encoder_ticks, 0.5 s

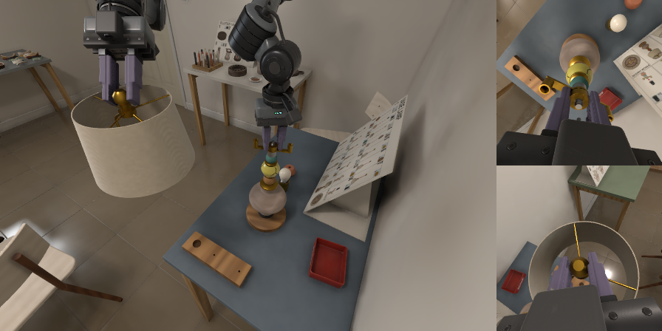R joints 44 0 -19 69 -11 -65 23, 775 -98 1261, 72 9 -69, 14 -99 1, 26. L joints 60 -18 28 23 73 -55 121, 630 167 1067, 0 0 -100, -18 98 0, 26. Torso joints 688. Base. Camera 1105 139 1428, -73 -6 -68, -8 100 0
2551,2048,1832,2830,1928,1312,2306,26,2731,1842,2367,2313,2883,1417,3421,26,688,0,0,2048

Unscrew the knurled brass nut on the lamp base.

2551,2048,1832,2831,1928,1312,2306,15,2726,1842,2353,2317,2881,1405,3343,37,688,0,0,2048
